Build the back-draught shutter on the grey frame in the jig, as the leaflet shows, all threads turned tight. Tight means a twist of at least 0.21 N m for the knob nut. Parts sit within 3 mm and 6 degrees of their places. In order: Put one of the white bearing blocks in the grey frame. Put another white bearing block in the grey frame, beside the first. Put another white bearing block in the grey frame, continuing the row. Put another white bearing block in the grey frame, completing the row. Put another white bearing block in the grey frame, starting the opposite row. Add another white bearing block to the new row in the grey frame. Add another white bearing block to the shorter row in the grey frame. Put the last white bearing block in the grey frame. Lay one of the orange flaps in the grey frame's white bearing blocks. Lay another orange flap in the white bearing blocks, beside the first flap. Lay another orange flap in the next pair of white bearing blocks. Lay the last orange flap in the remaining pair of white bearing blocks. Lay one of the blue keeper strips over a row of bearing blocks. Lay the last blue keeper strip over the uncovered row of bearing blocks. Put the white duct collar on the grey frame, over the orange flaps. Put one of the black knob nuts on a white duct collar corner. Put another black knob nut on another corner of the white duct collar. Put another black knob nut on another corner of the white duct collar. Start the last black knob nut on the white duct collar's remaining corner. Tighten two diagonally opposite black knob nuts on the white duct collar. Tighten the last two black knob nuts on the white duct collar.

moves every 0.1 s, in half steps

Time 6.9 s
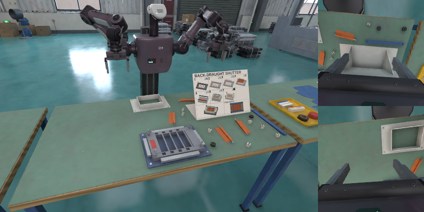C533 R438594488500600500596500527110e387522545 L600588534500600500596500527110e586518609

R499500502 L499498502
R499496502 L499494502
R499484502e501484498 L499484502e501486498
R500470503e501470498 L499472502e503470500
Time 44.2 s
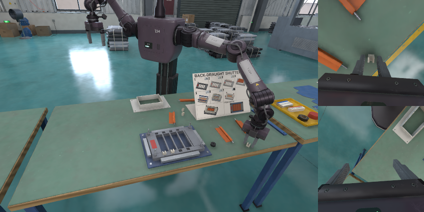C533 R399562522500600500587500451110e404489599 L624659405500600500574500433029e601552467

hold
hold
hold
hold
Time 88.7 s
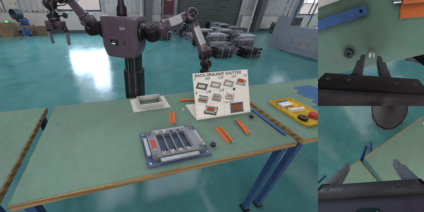C533 R344562517500600500597500475110e329489592 L589653554500600500400500508029e553520575

hold
L497512500
L496526499
L496530499500498500500
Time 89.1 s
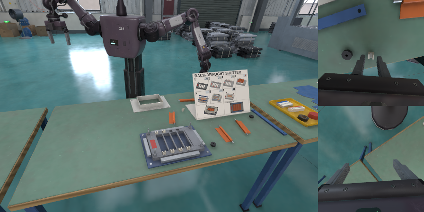C533 R344562517500600500597500475110e329489592 L589656553500600500400500508029e554522575

L499526502
L499514502
hold
hold
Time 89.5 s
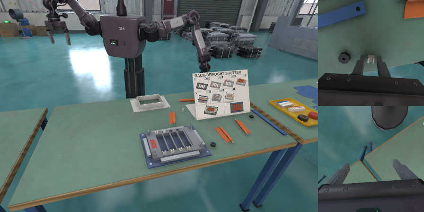C533 R344562517500600500597500475110e329489592 L589659553500600500400500507029e555524573

hold
hold
L499500502500500500471
hold
hold
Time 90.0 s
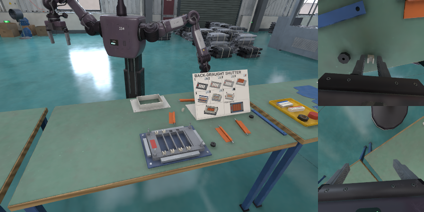C533 R344562517500600500597500475110e329489592 L589660553500600500400500507029e555524573

hold
hold
hold
L496490499
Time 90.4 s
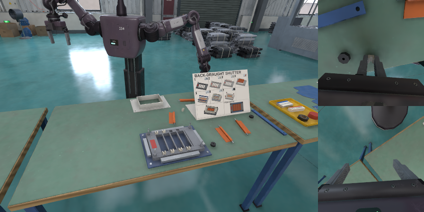C533 R344562517500600500597500475110e329489592 L589660553500600500400500507015e555524573

L488478495
L468470485e488478514
L438468468e486474517
L417472455e487476512
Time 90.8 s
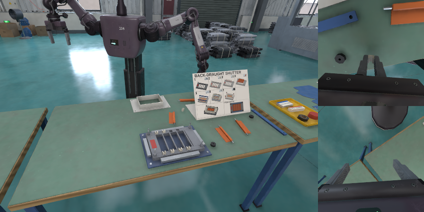C533 R344562517500600500597500475110e329489592 L581654549500600500400500507015e553519576

L408478450500498500500e490482505
L407480446e495492503
L408482442500496500500
L412484437500494500500
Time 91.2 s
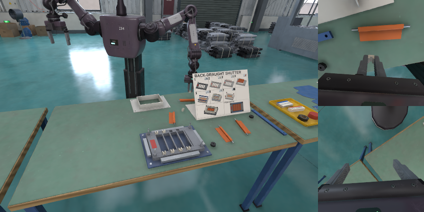C533 R344562517500600500597500475110e329489592 L561649537501600500400501505015e551517576

L416484433
L422486425499494502500e520526470
L430486419499492502500e524538460
L442488411500492500500e528544443
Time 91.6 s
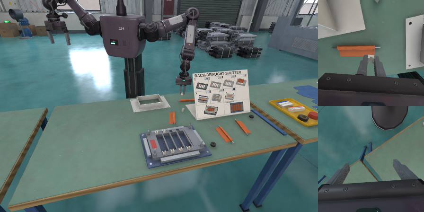C533 R344562517500600500597500475110e329489592 L544646520500600500400500500015e556522569

L452490406500492500500e526548430
L460490399500492500500e523552425
L467492398500492500500
L471494396500492500500
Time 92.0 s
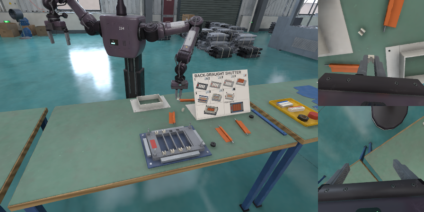C533 R344562517500600500597500475110e329489592 L535644497500600500400500494015e561533553

L470496397500490500500
L468498396498488499500
L467498398498490499500
L467500398500490500500
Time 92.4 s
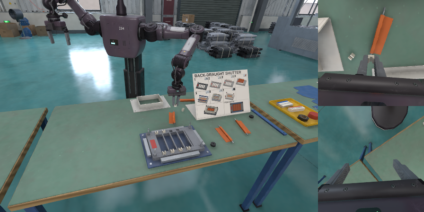C533 R344562517500600500597500475110e329489592 L528644474500600500401500486015e559544533

L466502399500488500500
L464502401498488499500
L466502402498488499500
L471502417498490499500
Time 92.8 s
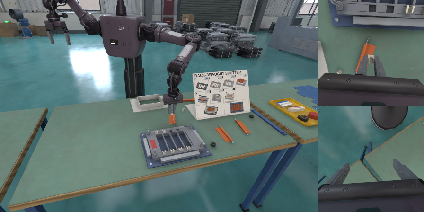C533 R344562517500600500597500475110e329489592 L521645451500600501403500477015e551554514

L479504445498494499500
L488502471498496499500
L497498492
hold
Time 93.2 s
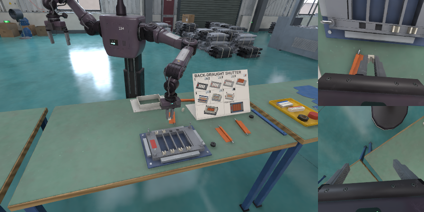C533 R344562517500600500597500475110e329489593 L518646442501600501404501473015e546557507

L500498503499500502500
hold
hold
B503502500
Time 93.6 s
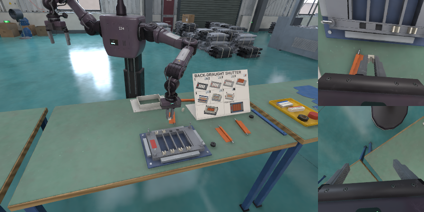C533 R344562517500600500597500475110e329489592 L518646442500600500404500473015e546557507

B513506500
B525510499
B533513499
B533514500
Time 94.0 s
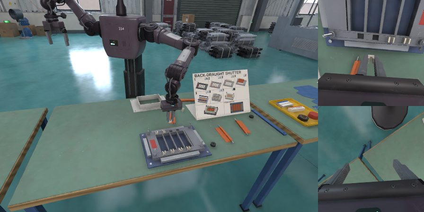C533 R345562508500600500597500475110e330489582 L519646433500600500404500473015e547557497

B526511500
B514506500
hold
hold
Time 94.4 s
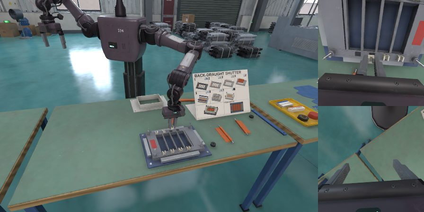C533 R347562498500600501597500475110e331489575 L521647423500600501404500473015e549556489

hold
hold
hold
hold
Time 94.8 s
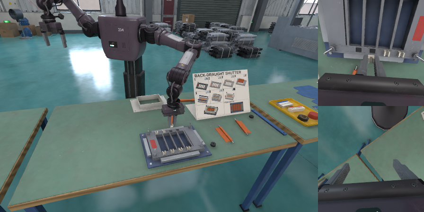C533 R346562500500600500597500475110e331489575 L520646425500600500404500473015e548557489

hold
hold
hold
L499490507
